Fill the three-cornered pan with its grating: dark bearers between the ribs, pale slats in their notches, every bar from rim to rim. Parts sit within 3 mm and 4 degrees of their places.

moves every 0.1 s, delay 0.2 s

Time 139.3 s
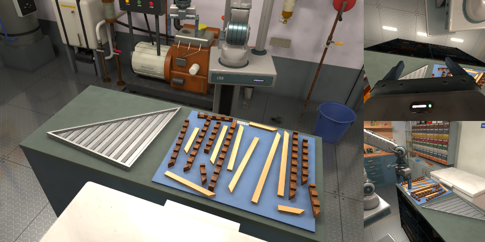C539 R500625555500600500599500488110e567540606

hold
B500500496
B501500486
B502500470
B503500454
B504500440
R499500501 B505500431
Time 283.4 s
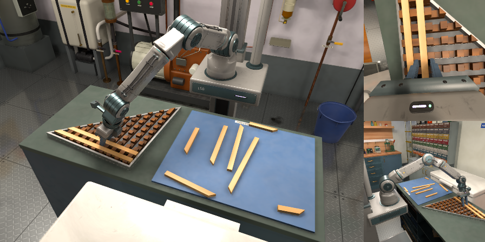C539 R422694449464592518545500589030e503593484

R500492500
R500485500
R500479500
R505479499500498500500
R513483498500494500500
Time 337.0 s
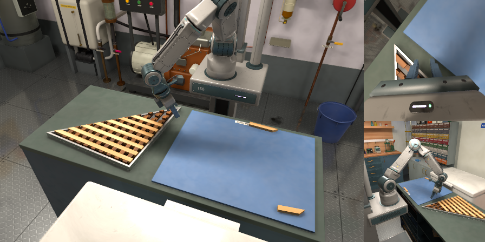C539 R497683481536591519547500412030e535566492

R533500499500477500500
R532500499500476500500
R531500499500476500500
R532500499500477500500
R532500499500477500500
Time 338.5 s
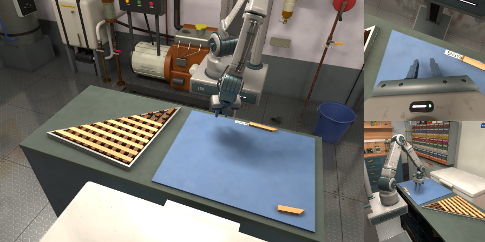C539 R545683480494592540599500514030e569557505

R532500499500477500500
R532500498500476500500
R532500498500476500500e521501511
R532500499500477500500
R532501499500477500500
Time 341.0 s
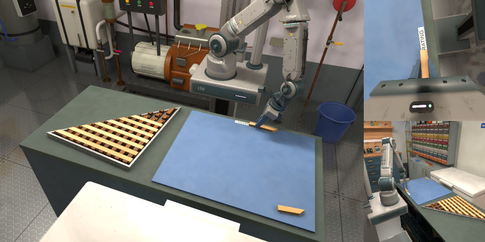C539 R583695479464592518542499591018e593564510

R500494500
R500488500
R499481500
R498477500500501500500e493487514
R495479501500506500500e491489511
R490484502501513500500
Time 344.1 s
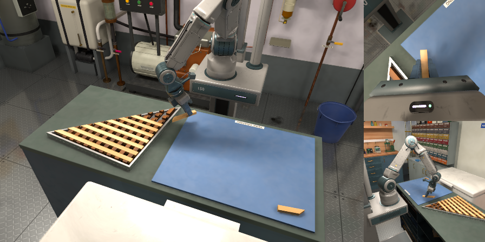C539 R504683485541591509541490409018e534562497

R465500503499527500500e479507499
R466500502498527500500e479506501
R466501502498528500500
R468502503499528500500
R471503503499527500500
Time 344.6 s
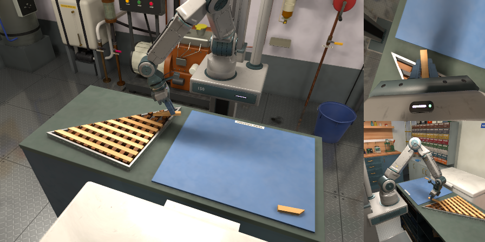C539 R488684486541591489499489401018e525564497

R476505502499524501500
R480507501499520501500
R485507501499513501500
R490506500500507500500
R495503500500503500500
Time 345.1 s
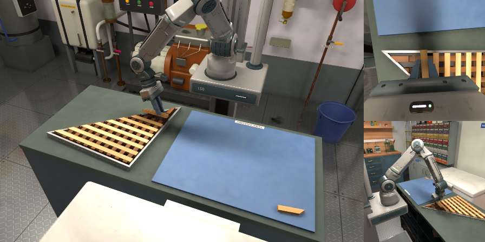C539 R475686487532591472457487410018e515567498

R499501500
hold
hold
hold
R501504500
R501507500
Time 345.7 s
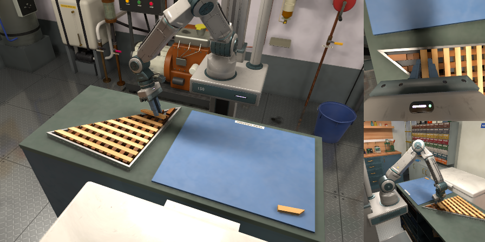C539 R474687487531591471455487412018e514568498

R501508500
R500506500
R500503502
R501502503501500500500
R500503502507500498500e505508488
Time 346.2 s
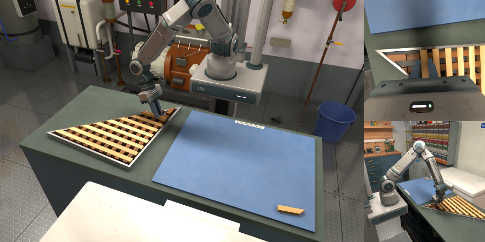C539 R474690487531590471455487412018e513569497

R500505499513500497500
R500506497511500497500
R502505498
R501504499500500498500
R501504499499500497500
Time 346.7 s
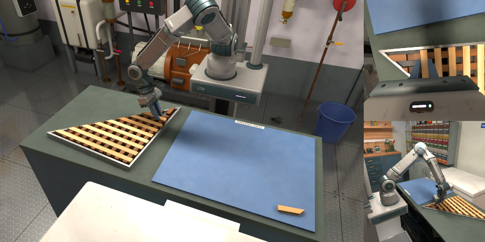C539 R474692487534592483455500411018e515574491

hold
hold
hold
R500501500500500500512
hold
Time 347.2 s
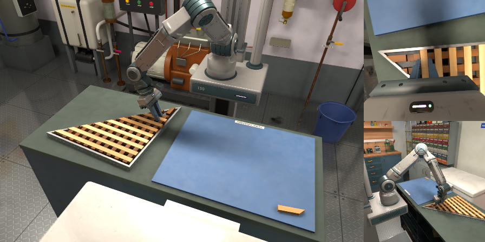C539 R475693487537591482455500411018e513575491

hold
hold
R500497500
R500492500
R501486500
R501481500
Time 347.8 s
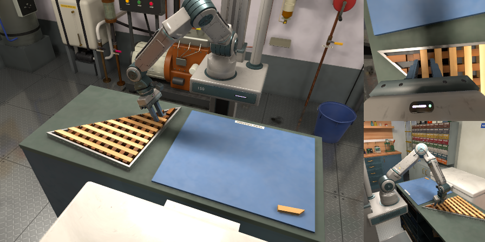C539 R475693487537591482455500411030e513575491

R503480497
R509483491499499500500
R517488482499498499500
R525493474
R532496468500498498500e524496495
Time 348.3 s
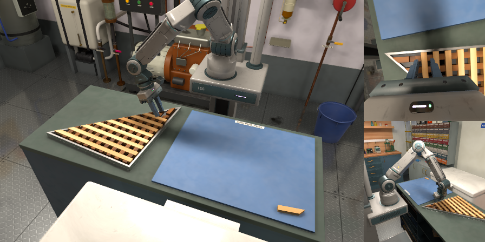C539 R477684484537591481455500410030e520568494

R537499463499497498500e527498493
R540500459499497498500
R541500458499498499500
R541499458499498499500
R540500459499498498500
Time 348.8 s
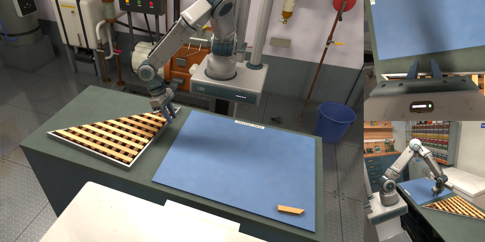C539 R492683469540590482459500409030e530567492

R540500458499498498500e523504492
R540500459499498498500e524505491
R541500458499497499500
R541500459499497498500
R540500459
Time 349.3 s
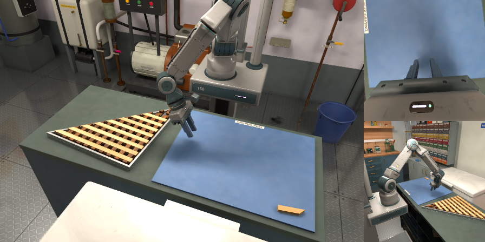C539 R512683448543589483462500407030e542568489

R540500459499498498500
R541500458499498499500e520512490
R541500458499497499500e520514489
R541499459499497498500e519515490
R540500459
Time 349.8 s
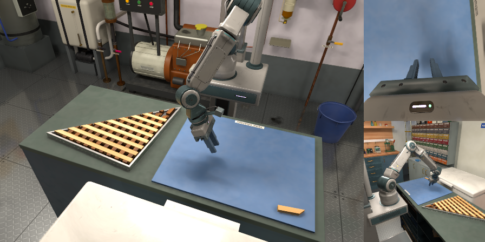C539 R533683427546587484466500406030e551572484

R540500459499498498500
R541500458
R541500459499498498500
R540500459499498498500
R540500459499497498500e512529486
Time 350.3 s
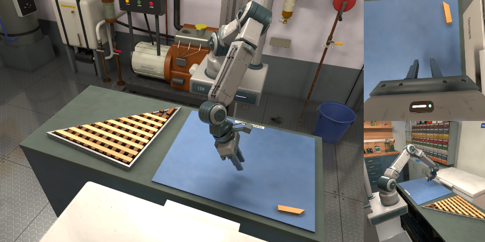C539 R554683407549586485470500405030e560581479

R540501459499497499500
R540503460499498499500
R538505462499498498500
R532507467499498498500
R526510472
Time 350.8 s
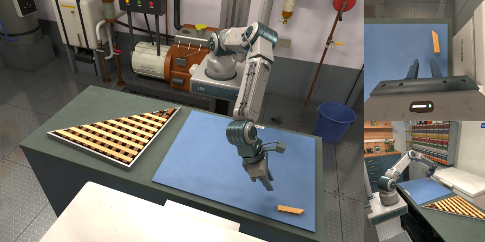C539 R574683386552585487475501403030e565596471

R520510479499499499500
R513510485
R507507491
hold
R501500499
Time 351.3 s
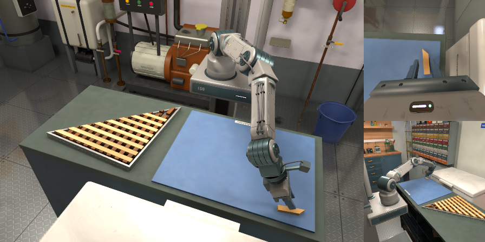C539 R587688373554583488477501403030e563616465

hold
hold
R500505501
R500511501
R500515501
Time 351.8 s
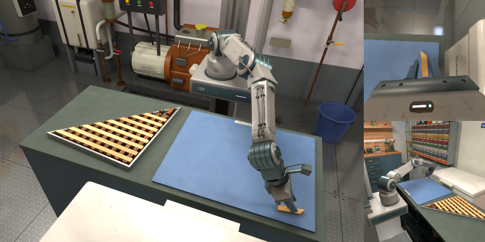C539 R587689372554583487477500403030e563617465

R500514500
R500509500
R500506500500500500470
hold
hold
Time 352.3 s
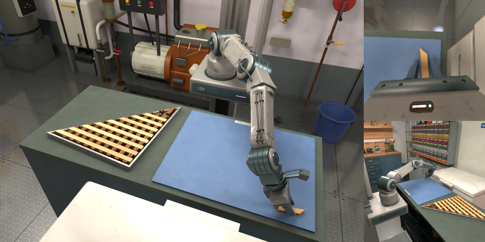C539 R587694373554583487477500403030e563620464

hold
R500499500
R500494500
R500488500
R500481500
R499478501500499500500
R494479506501494500500
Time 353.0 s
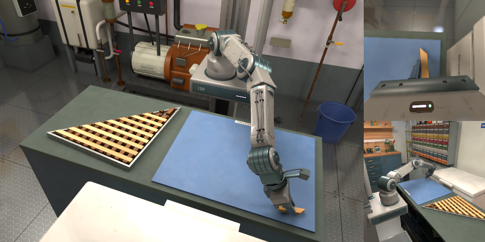C539 R587692373554583487477500403018e563618465

R487485514501487500500
R479491522501480500500
R474494529501476500500e489497499
R468496536502473500500
R464499540502473500500
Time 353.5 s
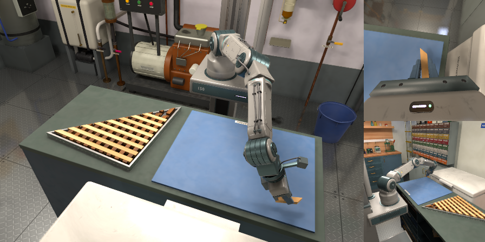C539 R583684377555583496492501400018e560614465

R462500542502473500500
R462500543502473501500
R462499543502472501500
R461499543502472501500
R461500543502472501500e502486505
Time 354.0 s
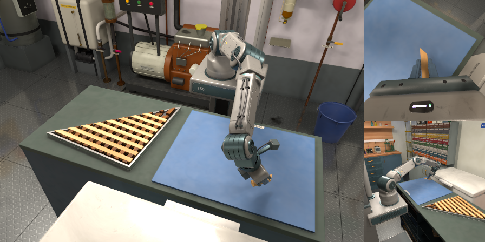C539 R564684399549583525542502409018e555607466

R462500542502472502500e506486505
R462500543501472502500e509483506
R462499542501473502500
R461499543501473501500
R462500542501472502500
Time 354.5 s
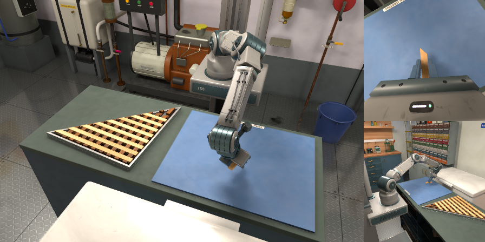C539 R547684417533584544576504435018e556601468

R461500543501472502500
R462499543501472502500
R462499542501472502500
R461500542500472502500e510476515
R462500542500472502500e509475517
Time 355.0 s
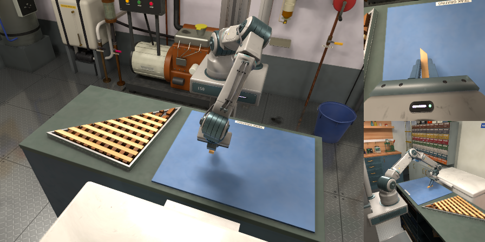C539 R528683439508584554597506476018e559589474

R462500543500472501500e507475518
R462500542500472501500
R461500542500473502500
R462500542499473502500
R462500542499472502500
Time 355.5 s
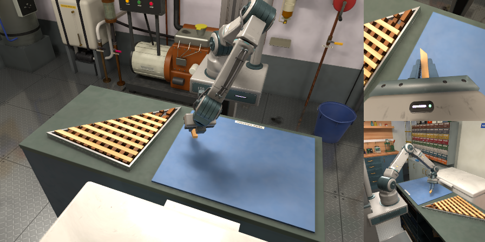C539 R509683460481584551597508523018e562577482

R462500542499472501500
R462501542499472501500
R464503540499473501500
R468504536499473501500
R474505530499476501500
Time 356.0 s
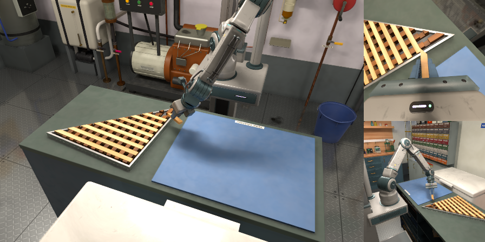C539 R488684483457584533572511568018e559564493

R478506525499480501500
R484507518500487501500
R490506511500493500500
R495503505
hold
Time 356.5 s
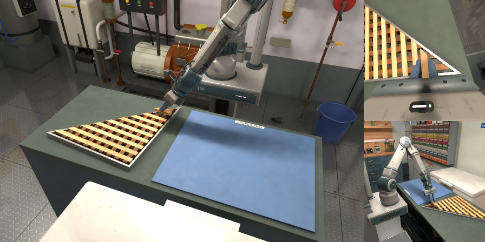C539 R477686495447584516547512588018e558564493

hold
hold
R500503500
R500506500
R500507499
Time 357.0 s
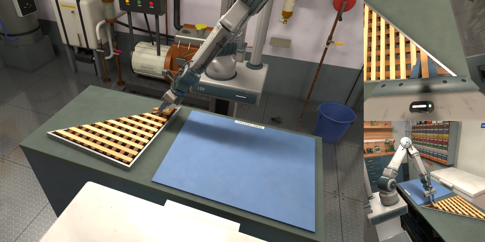C539 R476687496447584515545512589018e557565491

R500506500
R501503502
R502502503501500500500
R501504502508500499500
R499506499514500498500
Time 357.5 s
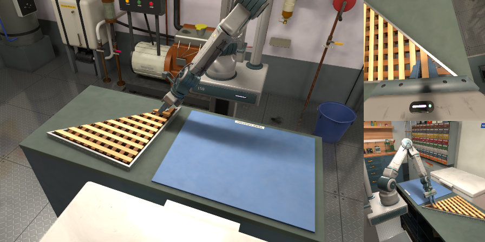C539 R476689497447584515545513588018e558568489

R499505497511500498500
R501504498
R502504499499500498500
R502505499498500496500
R500504500
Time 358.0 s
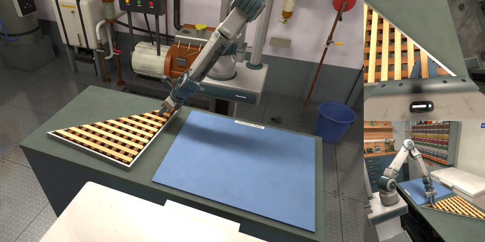C539 R477692496449582526545500589018e554569487

hold
hold
R500503500500500500512
hold
hold
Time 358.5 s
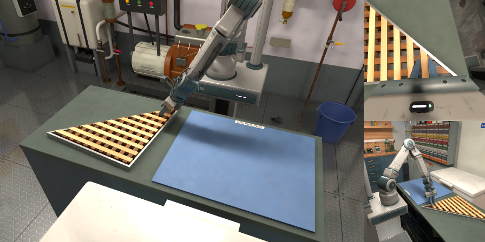C539 R477692496452584525545500589018e551568489

hold
R500496500
R500490500
R500483500
R500477501e502481520
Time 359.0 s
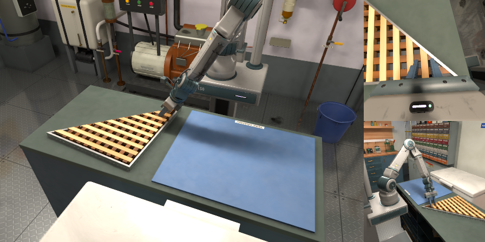C539 R477693496452584525545500589030e551568488

R501475502498500496500e492473530
R504475504495500490500
R505477507493500485500
R506477507492500484500
R507477506492500484540
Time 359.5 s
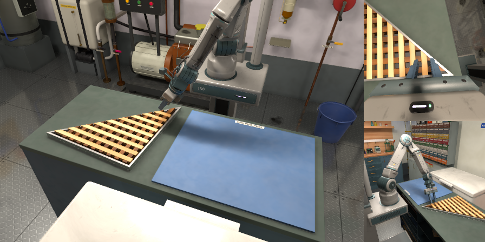C539 R478681497459589521545500589030e544552507

R507477505493500485540
R506479505493500486540
R506481504493500487540
R505482504494500488500
R504483503495500489500
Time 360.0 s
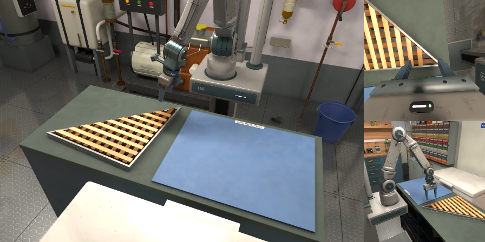C539 R481670500481598510545500589078e535544528

R504486502496500491500
R504489502496500493500
R503492502497500495500
hold
hold
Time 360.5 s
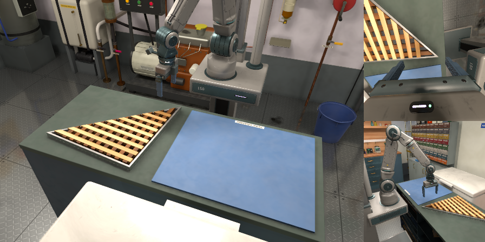C539 R483663501497600501545500589110e534541538

hold
hold
hold
hold
hold
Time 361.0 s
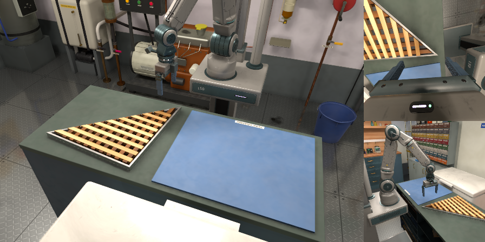C539 R483662501500600500545500589110e534541539

hold
hold
hold
hold
hold
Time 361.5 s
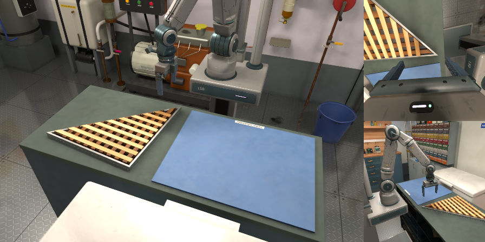C539 R483662501500600500545500589110e534541539

done
